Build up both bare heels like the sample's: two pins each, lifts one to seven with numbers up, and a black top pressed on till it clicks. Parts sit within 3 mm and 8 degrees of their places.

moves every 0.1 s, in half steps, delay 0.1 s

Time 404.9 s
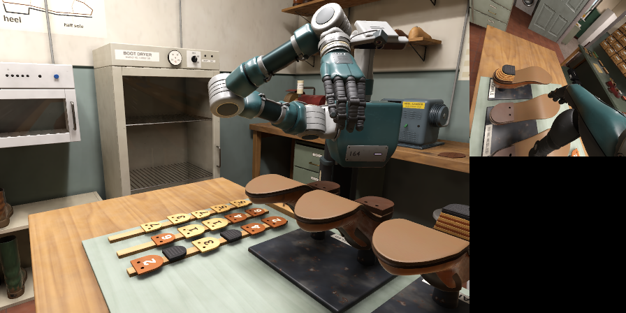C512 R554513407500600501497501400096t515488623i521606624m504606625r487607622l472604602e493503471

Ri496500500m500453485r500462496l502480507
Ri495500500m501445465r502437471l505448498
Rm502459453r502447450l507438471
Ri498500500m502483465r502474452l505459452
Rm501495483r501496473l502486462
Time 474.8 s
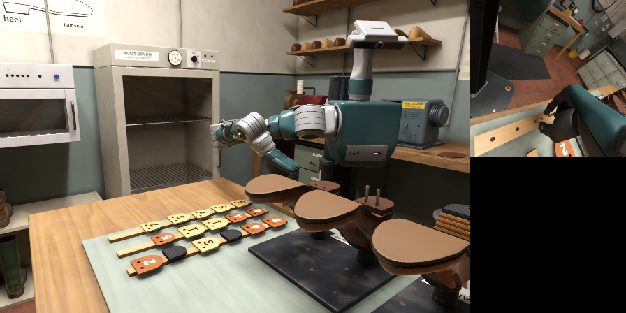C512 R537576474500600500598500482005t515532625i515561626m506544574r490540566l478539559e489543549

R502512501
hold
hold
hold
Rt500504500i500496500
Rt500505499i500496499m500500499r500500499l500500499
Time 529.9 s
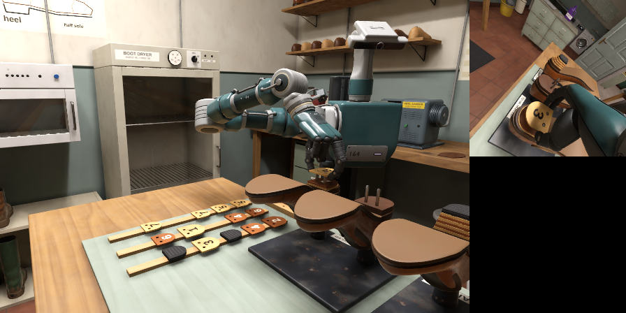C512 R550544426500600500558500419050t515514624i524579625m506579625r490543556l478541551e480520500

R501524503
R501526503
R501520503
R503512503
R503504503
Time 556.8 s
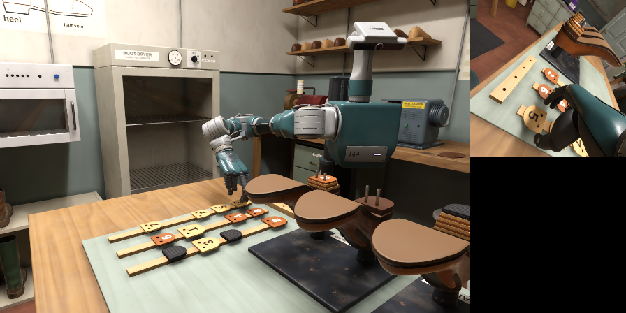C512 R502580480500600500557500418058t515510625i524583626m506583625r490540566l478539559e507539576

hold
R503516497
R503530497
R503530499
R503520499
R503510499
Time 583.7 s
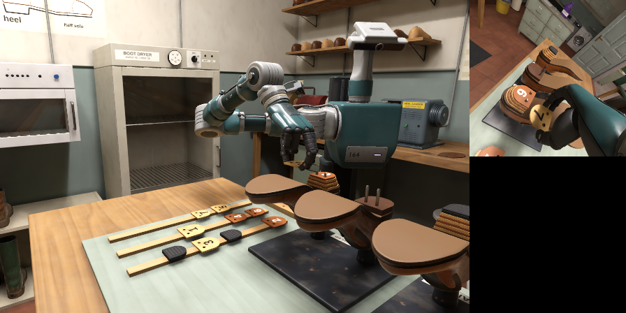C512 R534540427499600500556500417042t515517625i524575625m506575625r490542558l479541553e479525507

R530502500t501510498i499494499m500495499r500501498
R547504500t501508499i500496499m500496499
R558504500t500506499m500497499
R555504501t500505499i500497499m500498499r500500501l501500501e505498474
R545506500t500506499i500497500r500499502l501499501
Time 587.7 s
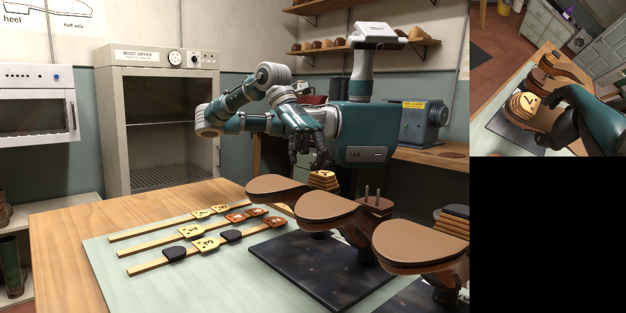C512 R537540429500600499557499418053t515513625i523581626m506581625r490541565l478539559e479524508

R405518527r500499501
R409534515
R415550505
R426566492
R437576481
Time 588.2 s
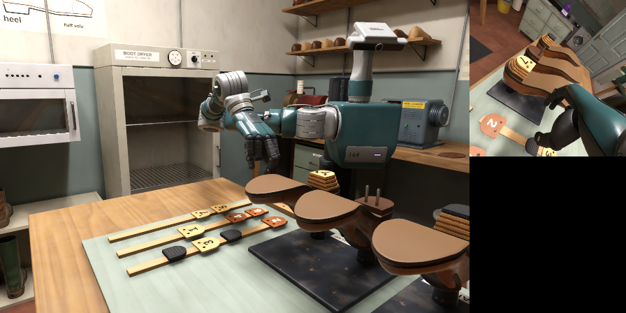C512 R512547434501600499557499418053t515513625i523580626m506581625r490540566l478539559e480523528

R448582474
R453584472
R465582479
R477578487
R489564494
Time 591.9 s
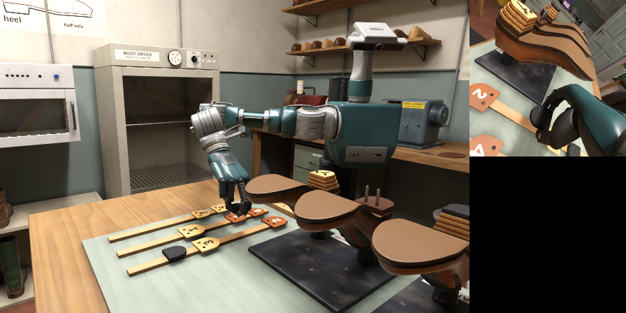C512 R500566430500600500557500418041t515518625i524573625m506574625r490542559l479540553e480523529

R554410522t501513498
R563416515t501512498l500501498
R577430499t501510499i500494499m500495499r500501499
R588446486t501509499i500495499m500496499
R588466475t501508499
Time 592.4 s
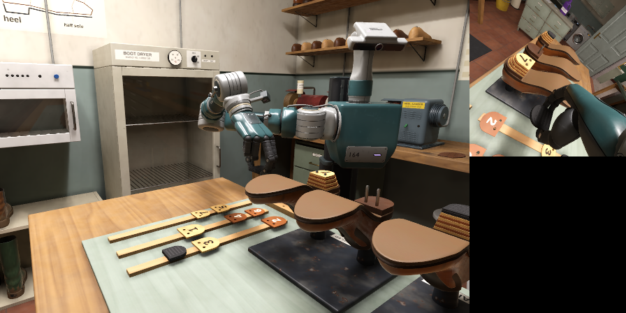C512 R515544434499600500556500417040t515519624i524573625m507574625r490543557l478542551e480523526

R579482472t501507499i499496499m499497499l501499501
R562492476t501506499i499497500r500499501
R545496482m500498500r500499502l501499502
R525498490t500508499i500496500m500497500
Rt500510499i500495499m500496499
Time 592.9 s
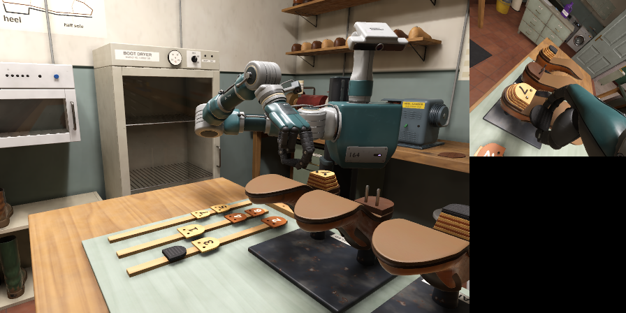C512 R533539427499600500556501417040t516518624i523574626m506574625r490542558l479541552e479525508

Rt500509499r500500499
R503500503t500507499i500496499m500497499l500500499
R506500502t500505499i500497499m500498499r500499500l500500501
R516500502r500500501
R532502501t501506499r500500502
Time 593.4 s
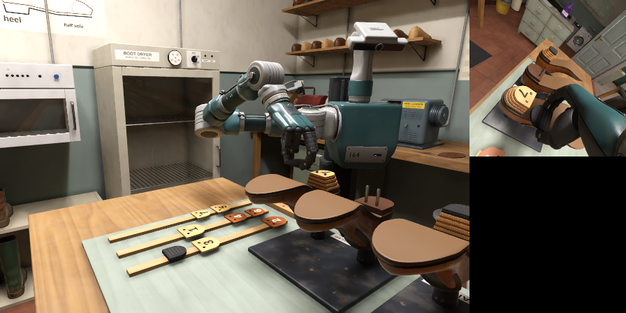C512 R535539427500600500556500417040t515518625i524573625m506574625r490542558l478541552e479525507

R549502501t501511498i499495499m500496499r500500501
R557504502t501516497i499493499m500494498r500500499l500500499
R552504502i499492499m500493498r500501498l500501498e505498474
R542504501r500501497e504494482
R529504502l500501498e499498491
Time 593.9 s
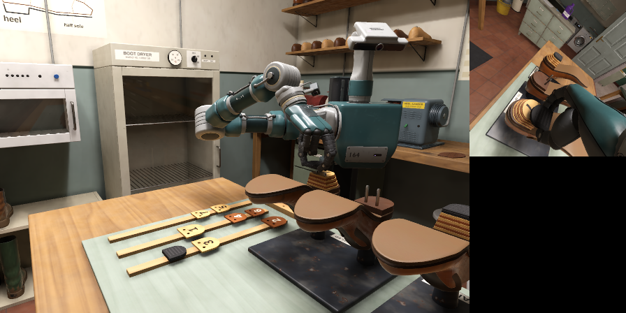C512 R546541427499600500556500417039t516519624i524573625m507573625r490542558l478541553e480525499

R516504502t501514498i499493499m500494499
R508506503
R504508501t501512498m499495499
R501512503t501511498i500494499
R501510503t501509499i500495499m500496499
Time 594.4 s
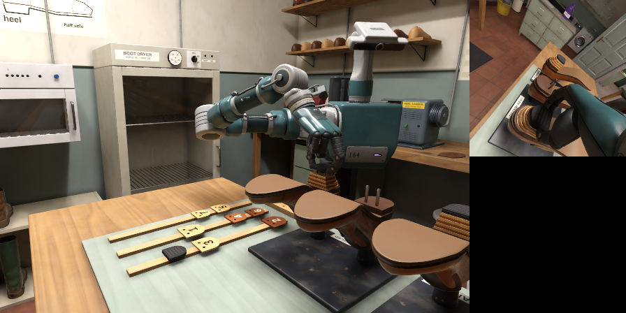C512 R550542426500600500556500417039t516519624i523573625m507574625r490543556l478542551e480525497

R504506501t500508499
hold
Rt501508499l501499501
R501498503
Rt501507499i499497499m500497499
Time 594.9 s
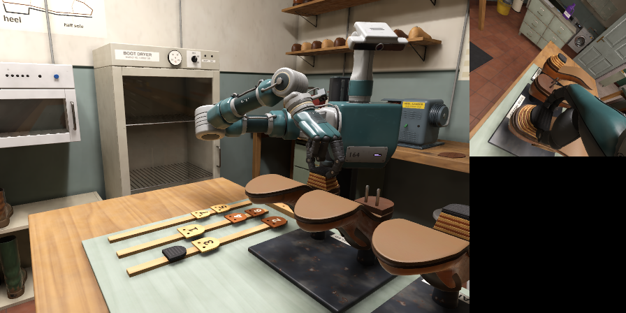C512 R550544426500600500556500417040t515519624i524573625m507574625r490543556l478542551e480525498

Rt500502500i500499500m500499500l500501500
Rt500499500i500501500m500501500
Rt500498500i500501500m500501500
Rt500498500i500502500m500502500
Rt500498500i500502500m500502500
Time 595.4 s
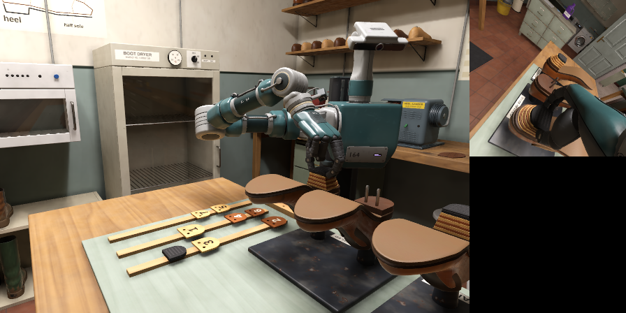C512 R549544427500600500556500417043t515517624i524575625m507575625r490543556l478542551e480525498

Ri500502500m500502500
Ri500502500r500499504l500499501
Rl501497503
R504494501l500499503
R504486501r500497504l501499505
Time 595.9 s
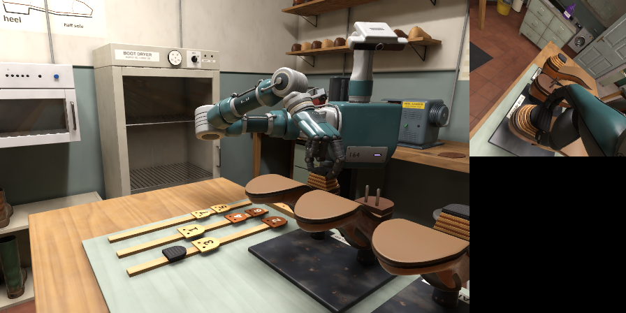C512 R549544427500600500556500417047t515515624i524577625m507578625r490542559l478541553e480525498

R502478501r500498504
R499476502t500501500l501499504
R499482502r500500502
Rr500500502
Rl500500501
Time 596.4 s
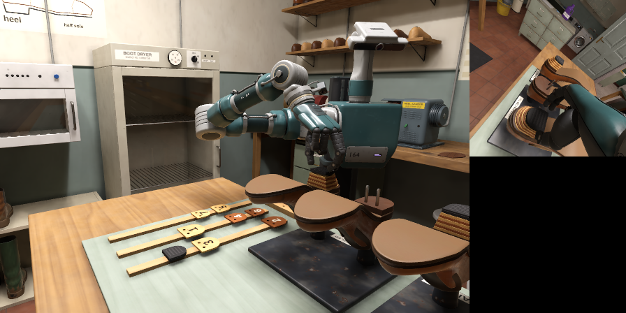C512 R549540426500600500556500417047t515516624i524578625m507578625r490540564l479539559e480524496

Rr500501501
Rt500503500i500497500m499497500
Rt500509500i500492500m499491500
Rt500512500i500488500m500488500
Rt500503500i500499500m500499500
Rt501508498i499496499m500497498r500500498l500500498
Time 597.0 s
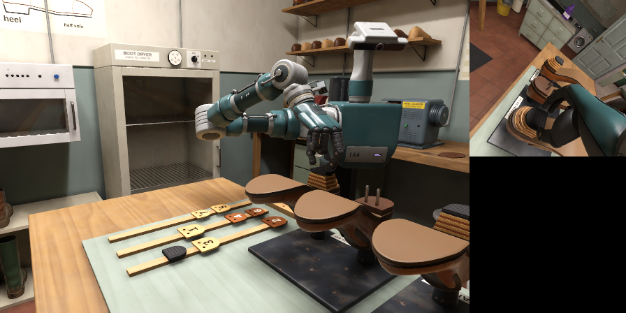C512 R549539426500600500556500417032t515523625i524570625m506570625r490540566l479539560e480524496

Rt500503500i500496500m500497500r499500500l500499500
Rt500503500i500497500m500497500l501500500
Rt500506499i500497500m500496500r500500499l500500499
Rt500499500i501500500m500500501r500500501l500500501
Rt500504499i500497499m500498499r501500500l500501500
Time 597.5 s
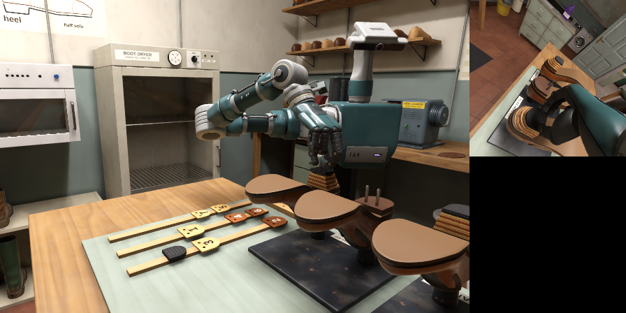C512 R549539426500600500556500417022t515529624i524566625m506566625r490540565l479539559e480524496

Rt500498501i500499500m500499500r500500501l500500501
Rt500503500i499499500m500498499
Rt501507498i499497499m500496499r500500497l500500498
Rt500498500i500501500m500501500r500500501l501500500
Rm500502501r500500501
hold
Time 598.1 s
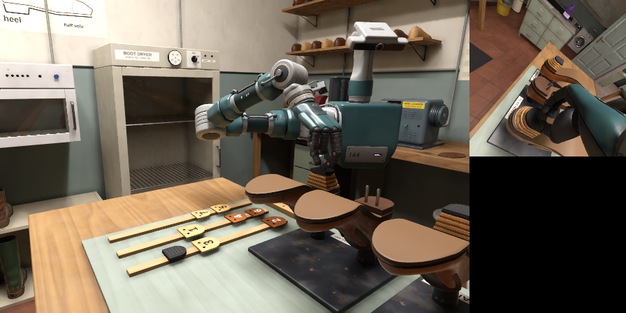C512 R549539426500600500556500417013t516535623i523563624m506562624r490540564l478539558e480524496

R503500503
R503506503
R502510501500502500500
R502508501500506500500
R504506501500512500500
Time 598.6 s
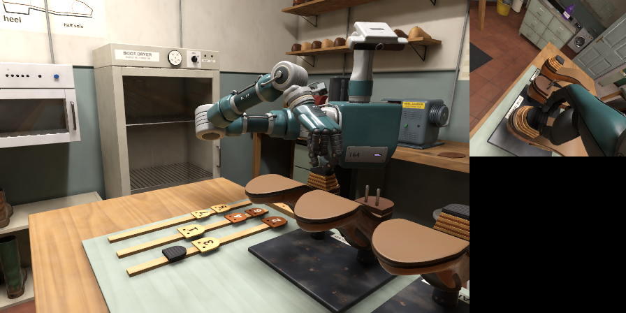C512 R549541426500600500556500417021t515529624i524565625m506565625r490540566l479539559e480525496

R503508503
R503514503
R501520503t501503500m500499500
R501524503t501508498i500497499m500496499r500500498l500500498
R502528501t501513497i499495499m500494498r500500497
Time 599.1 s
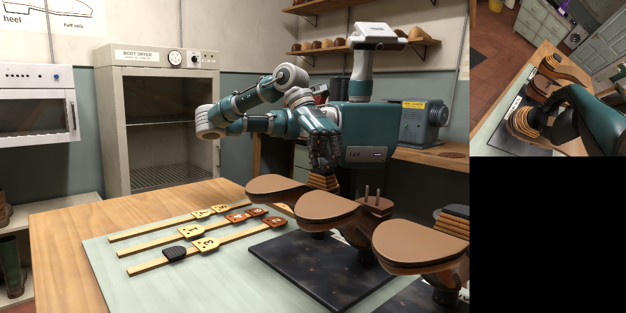C512 R549541426500600499551499414021t515529624i524565625m506565625r490540566l479539559e480525497

R502528501t502513497i499494499m500494498l501500497
R503528499r500500497
Rr500500497l501500497
R499528502504500501500t500501500i500497500m500501501r500500497
Rt499496501i500500501m500503501r500500497l500500498
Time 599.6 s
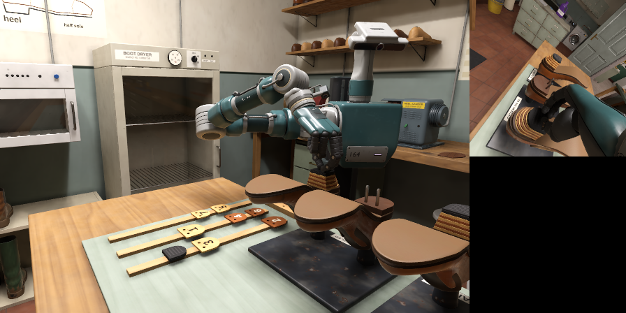C512 R550542426501600498551498414003t516541621i523560623m506558623r490540562l480539556e480525498

Rt499493502i500502501r500501497l500501498
R499522504m500504502r500501499
R499508504505494504500t499488503i501506502m500507502r500500501l500500501
R499494504505488504500t499480503i501513502m500514502r499500504l501498503
R500490504503490503500t499476503i501517502m500518502l500499505
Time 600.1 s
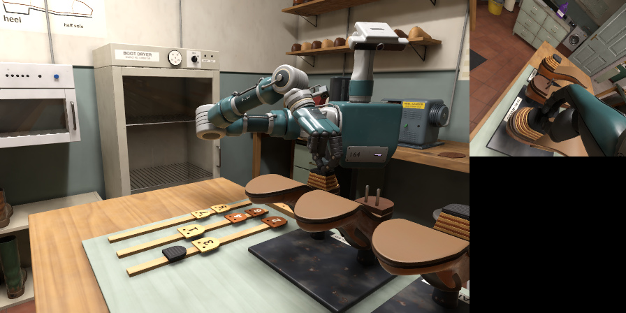C512 R549542426501600498552498415008t516539621i523562624m506561624r491540559l479540553e480525498

R503490503t499480502r500500502
R505492504t500490500m500507500r500500502l500500503
Rr500500502
Rr500500502
R502500501r500500502
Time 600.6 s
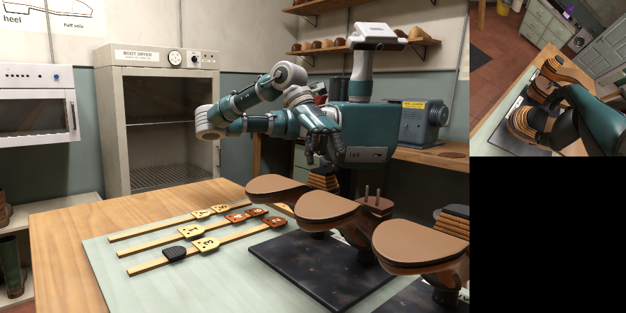C512 R549540426500600500556500417050t515514624i524579626m506579625r490540564l479539559e480525496

R502508501
R504516501
R503518503
R501516503
hold
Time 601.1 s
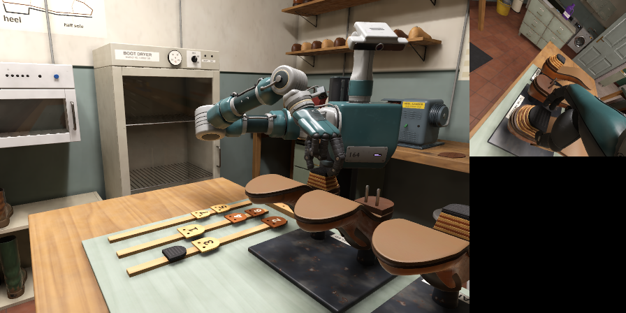C512 R549543426500600500556500417050t515514624i524579626m506580625r490540566l479539559e480525497

hold
R504500501
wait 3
Rt500505501i500494500m500495500
hold
Rt500505500m500495500
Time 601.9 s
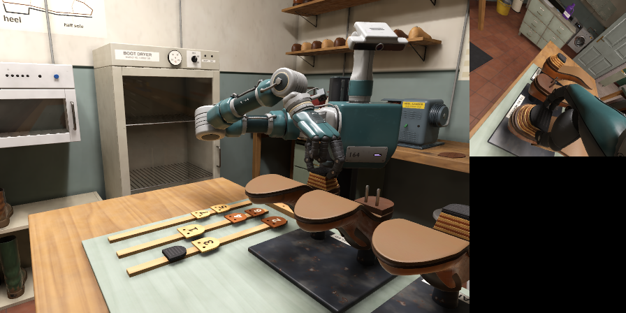C512 R549544426500600500556500417045t515516624i524576626m506577625r490540566l479539559e480525498

Rm500499500
Rt500507499i499496499m500497499r500501499l500501499
Rt501512498i499493498m500495498r500500497l501500497
R501496503t501513497i499492498m500494498l501500497
R501492503t501514497i499491498m500493498r500500497l501500497
R502490501i499491499r500500497l501500497
Rr500500497
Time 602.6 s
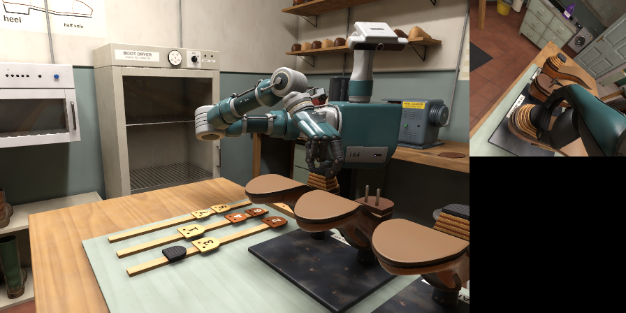C512 R549544426500600500556500417039t515520624i524574625m506574625r490540562l479539556e480525498

Rr500500497l500500498
Rt500510499i499493499m500495499r500501497l500500498
Rt500509499i499494499m500496499l500501498
Rt500505499i500497499m500498499r500500499l500500499
R503494503t500501500i501500500m500500499r500499502l500500501
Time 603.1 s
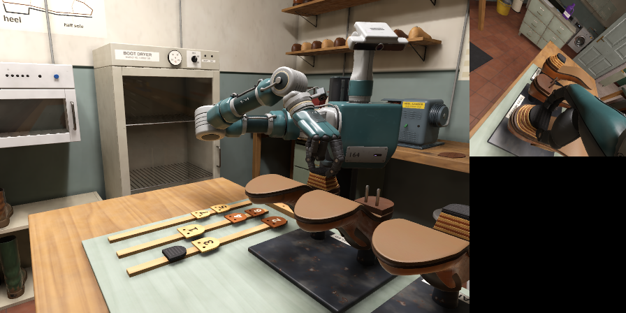C512 R549543426500600500556500417040t515519624i524574626m507574625r491541558l479540552e480525498

Rt500499500i500501500m500501500
Rt500499500i500502500m500502500
Rt500498500i499502500m500502500
Rt500497500i500503500m500503500
Rt500492500i500509500m500508500r500500502l500500502
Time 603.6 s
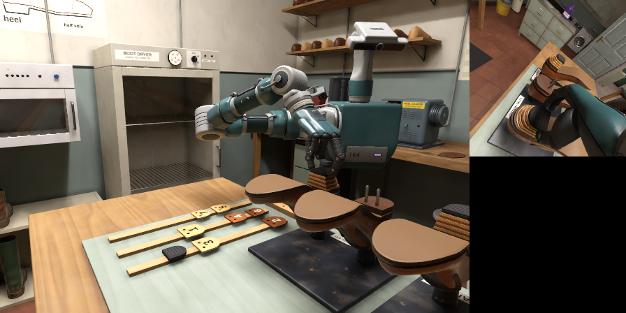C512 R549543426500600500556500417045t515517624i524576626m507577625r491540560l479539554e480525497

Rt500490500i500511500m500510501r500501504l501499502
Rl500500502
Rm500504500r499501503l500500502
Rr499500502l500500502
Rr500500502
R493492502l500500502
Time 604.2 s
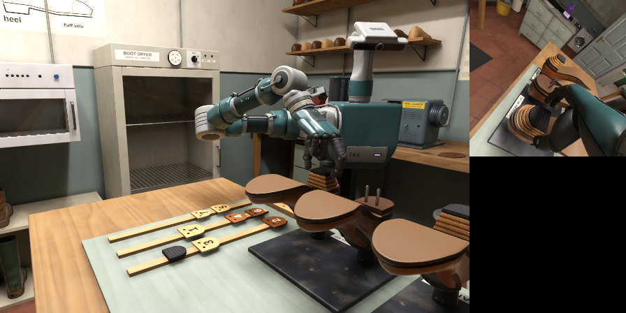C512 R549543426500600500556500417066t515507625i524588626m507587625r490540564l479539557e480525497

R481480499r500500501
R457476506
R431486515l500500501
R409496522
R399502525
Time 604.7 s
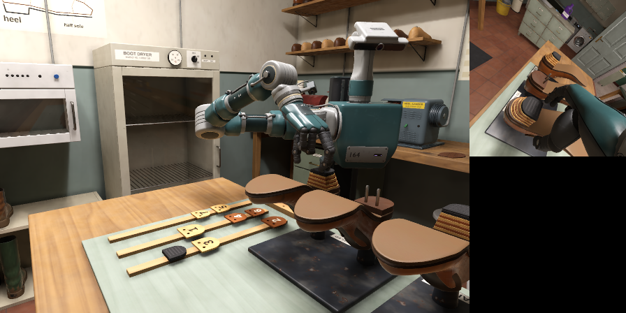C512 R540540427500600500556500417066t515506624i524588626m507588625r490540566l478539559e479525504

R395506523
R394512521
R396520517e505500562
R399532514e506504547
R403544509
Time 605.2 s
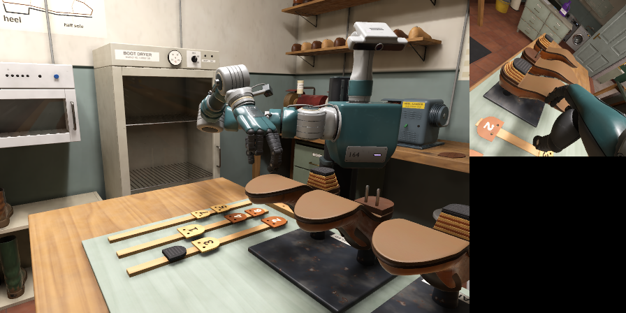C512 R512542433500600500556500417066t515506624i524588626m507588625r490540566l478539559e480523525

R407552504499498502500
R410560501
R413564498
R413564498
R413566498
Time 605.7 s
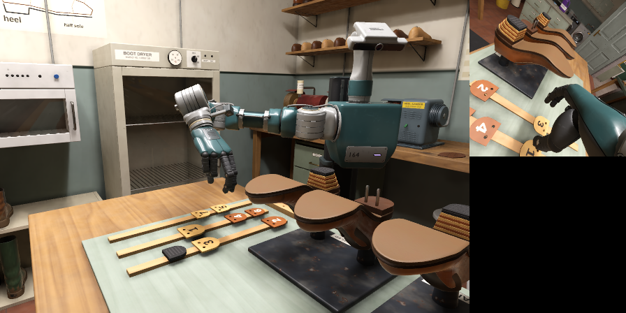C512 R487557434501600500557500418066t515506624i524588626m507588625r490540566l478539559e481523531

R426568498
R445572499
R467566498
R487556500
R499536502
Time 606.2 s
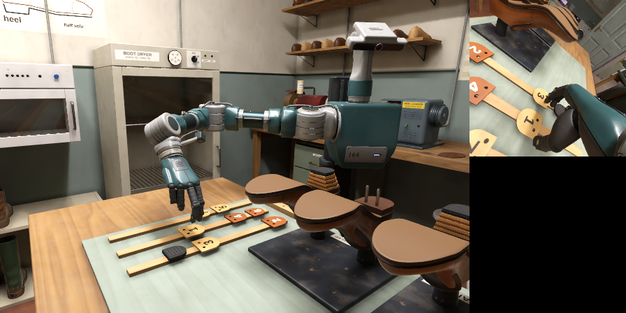C512 R469575433501600500557499418066t515506624i524588626m507588625r490540566l478539559e480524527

R502516501
R502502501
hold
hold
R503514503
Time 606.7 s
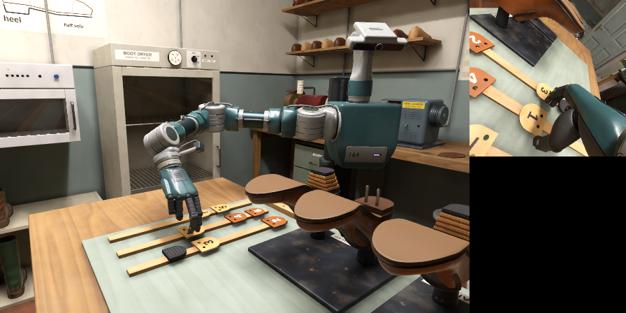C512 R469580433500600500557500418066t515506624i524588626m507588625r490540566l478539559e480524527

R503528503
R501528503
R502518501
hold
R504502501
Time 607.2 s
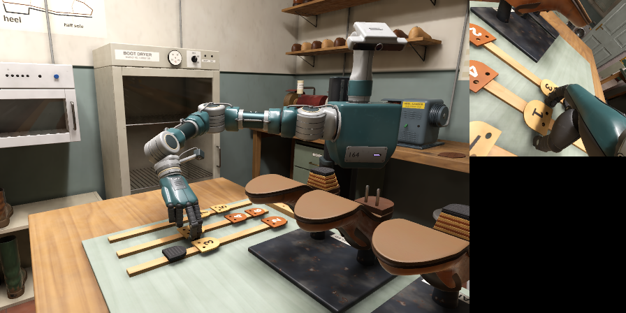C512 R469586433500600500557500418066t515506624i524588626m507588625r490540566l478539559e480524526

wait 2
Rt500503500i500499500m500497500
Rt500505500i500497500m500495500
hold
Rt500504500i500497500m500495500
Rt500503500i500497500
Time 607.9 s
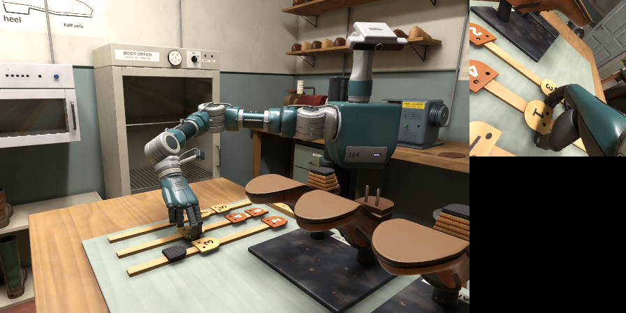C512 R469586433500600500557500418059t515510624i524585626m507583625r490540566l478539559e480524526

Ri500496500
Ri500500499m500499500
Rt500507499i500499499m500496499r500500499l501501499
Rt500513499i499496500m499494499r500500497l501501497
Rt500514498i499495500m499493498
Rt500515499i500493500m500490499r500500497l501500497
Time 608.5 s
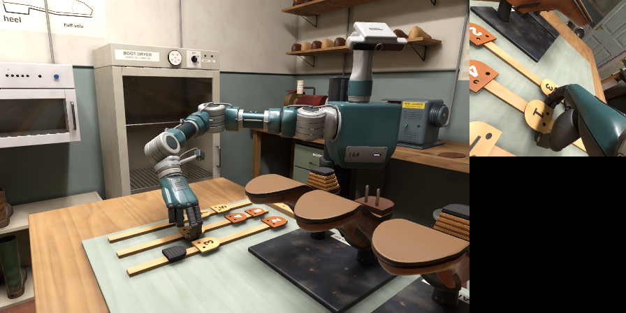C512 R469586433500600500557500418054t515513624i523582625m506582625r490540564l479540557e480524526

Rt500514499r500500497l500500498
R502496501t500513499m500491499l500500498
R502482501t500511499i499496500m500493499r500500497l500500498
R504466501t500509499i499497500m500494499l500501498
R510446502t500507499i500498500m500495499r500501497l500501498
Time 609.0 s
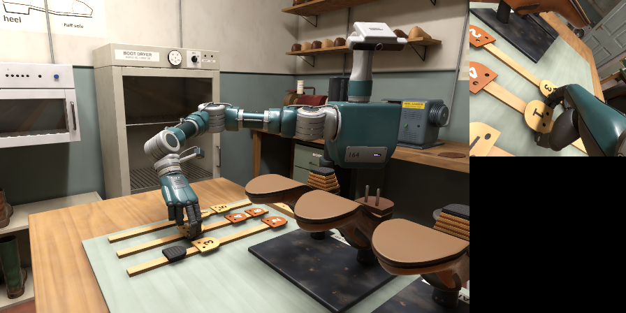C512 R469584433500600500557500418054t515513625i524582626m507581626r490540560l479540554e480524526

R519432501
R539424497i500498500r500501499
R556420493r500501500e500508506
R567418491e501504498
R570418490e498502493
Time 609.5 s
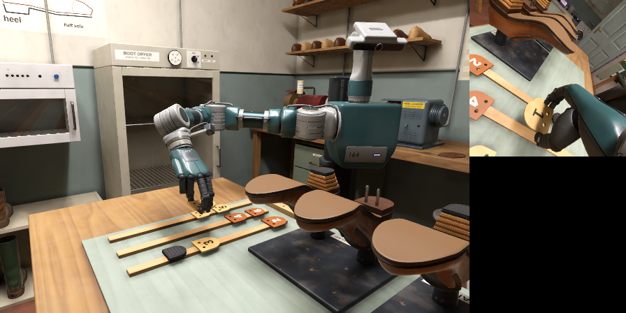C512 R478566432500600499557500418054t515512624i524582626m507581626r490541558l478541552e480524529

R572420490t501508500r499501499
R573420487l500501500
R579430482t501509500
R586440476i500497500m500494499l500501499
R592454470t500510499
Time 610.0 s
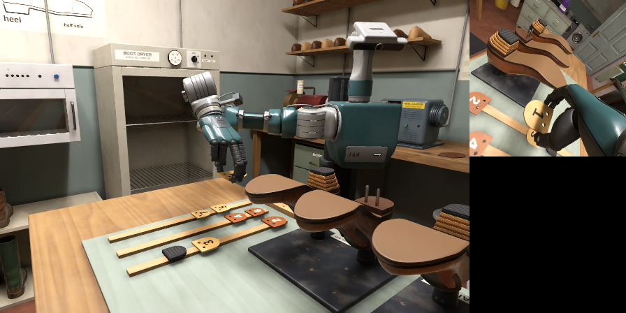C512 R497546427499600500557500418054t516512625i524582626m507581626r490542557l478542552e479524523

R594466464r500501499
R596480459
R598490455
R598496455t499509499
R596498454
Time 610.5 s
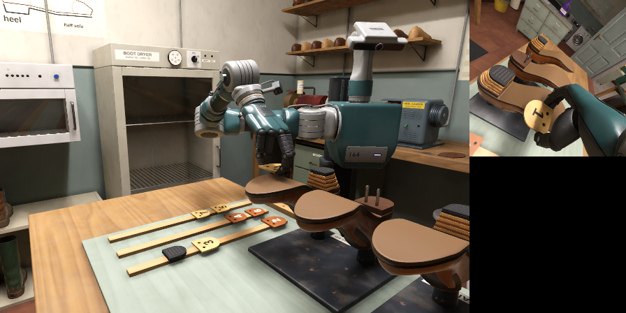C512 R522540416499600500557500418054t516512625i524582626m507581626r490543557l478542551e479525505

R596500454t499508500
R596500454e523498421
R588498458m499495499r500499500e525490426
R577498465t501509499m499494499e524494436
R561498473t501511499
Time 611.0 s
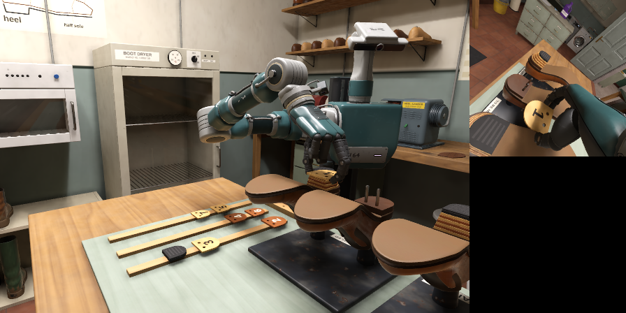C512 R545540404499600500557500418054t515512625i524581626m506581626r490543557l478542551e484525483

R546498481i500496500r500501499
R525500490501500498500
Rt500510499
hold
Rt500509499i499497499
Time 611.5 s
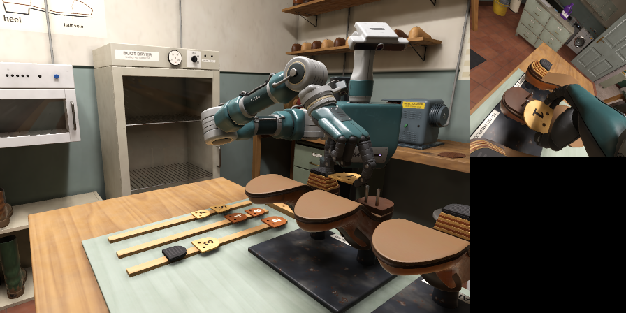C512 R553540400500600500557500418054t515512625i524581626m506581626r490543556l478542551e488524474

R504498501
R516500502
R532502501500498500500
R549504501
R558506500500498500500
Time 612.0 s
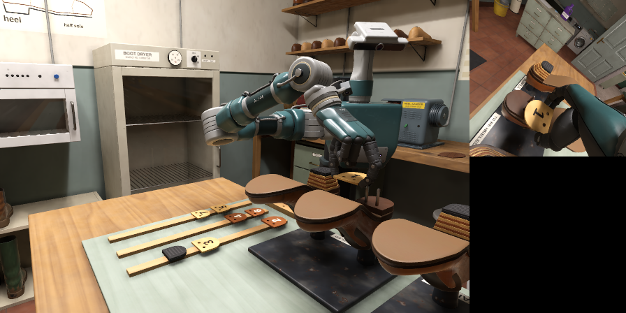C512 R557540400500600500557500418054t515512625i523582625m506581626r490543556l478542551e489524472

R553506500498498499500
R542504503498498499500
R526504503
R516506502500498500500
R508508501
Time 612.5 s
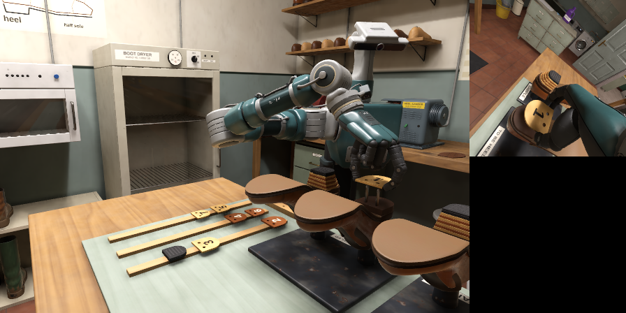C512 R568542400501600499558499419054t515512625i523582625m506581626r490543556l478542551e493525466

R504510501
R501510503
R501508503
hold
R504502501
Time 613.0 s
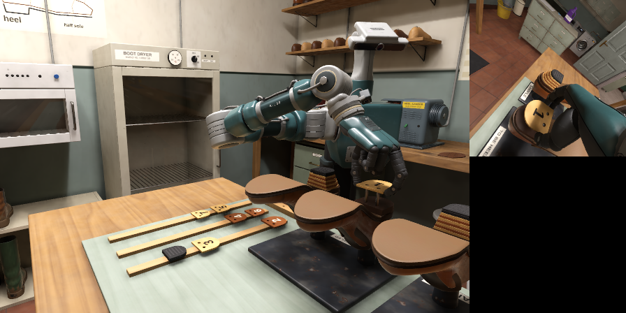C512 R568544400501600500559499419054t515512625i523582625m506581626r490543556l478542551e493526466

hold
Rt499508499m501494499r500500501
R501500503
R501510503
R501520503
